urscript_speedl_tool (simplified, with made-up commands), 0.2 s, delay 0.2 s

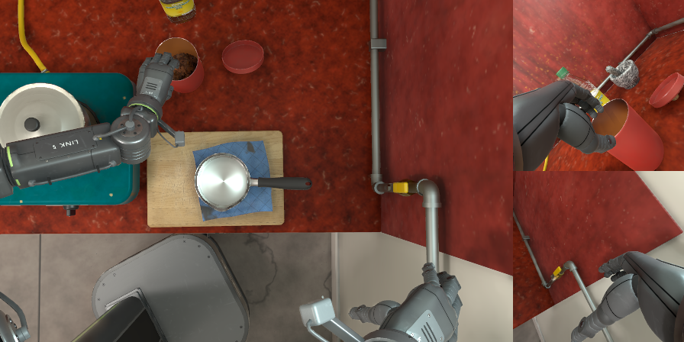R 164 503 -119, 0 100 0, 88 0 47, 81, tips 13 -10 103, 18 89 104, 3 90 105, -11 90 102, -24 88 86. L -165 910 234, 8 93 35, -21 36 -91, 36, tips 13 -15 105, 18 -64 105, 3 -64 105, -11 -64 102, -24 -66 92. Camera 1700, 1 100 4, 100 -1 0

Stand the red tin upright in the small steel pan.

right: speedl(in_tool([0.000, 0.000, 0.000, 0.00, 0.00, 0.00]), a=5)
right: rq_move(0)
right: set_thumb([0.000, 0.000, 0.000])
right: set_index([0.000, 0.000, 0.000])
right: set_middle([0.000, 0.000, 0.000])
right: set_ring([0.000, 0.000, 0.000])
right: set_little([0.000, 0.000, 0.000])
left: speedl(in_tool([0.001, 0.028, 0.077, 0.00, 0.00, 0.00]), a=5)
left: rq_move(140)
left: set_thumb([0.000, 0.000, 0.000])
left: set_index([0.000, 0.000, 0.000])
left: set_middle([0.000, 0.000, 0.000])
left: set_ring([0.000, 0.000, 0.000])
left: set_little([0.000, 0.000, 0.000])
